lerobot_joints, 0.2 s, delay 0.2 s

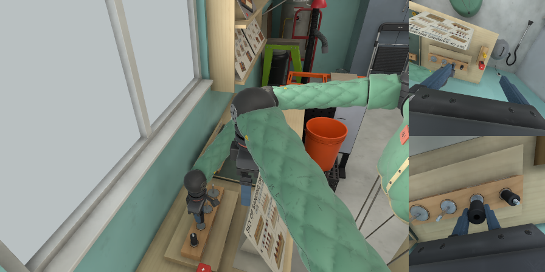R joints 80 10 -102 75 -96 74 -110, 834 133 142, -1 0 -100, 6 100 0, 33. L joints 105 64 -83 121 106 -104 60, 619 318 584, 0 0 -100, 0 100 0, 110. Torso joints 862. Base. Camera 581 770 1058, 25 -77 -59, -96 -26 -6
{"right_j1.pos": 80.3, "right_j2.pos": 9.9, "right_j3.pos": -101.5, "right_j4.pos": 74.9, "right_j5.pos": -96.0, "right_j6.pos": 74.5, "right_j7.pos": -109.8, "right_grip.pos": 30, "left_j1.pos": 105.3, "left_j2.pos": 63.7, "left_j3.pos": -82.9, "left_j4.pos": 121.2, "left_j5.pos": 106.4, "left_j6.pos": -104.0, "left_j7.pos": 59.9, "left_grip.pos": 100, "t1.pos": 862.1, "forward.pos": 0.0, "left.pos": 0.0, "turn_left.pos": 0.0}

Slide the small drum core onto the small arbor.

{"right_j1.pos": 79.7, "right_j2.pos": 9.7, "right_j3.pos": -101.8, "right_j4.pos": 74.4, "right_j5.pos": -96.4, "right_j6.pos": 73.9, "right_j7.pos": -109.9, "right_grip.pos": 20, "left_j1.pos": 105.3, "left_j2.pos": 63.7, "left_j3.pos": -82.9, "left_j4.pos": 121.2, "left_j5.pos": 106.4, "left_j6.pos": -104.0, "left_j7.pos": 59.9, "left_grip.pos": 100, "t1.pos": 862.1, "forward.pos": 0.1, "left.pos": 0.1, "turn_left.pos": 0.0}
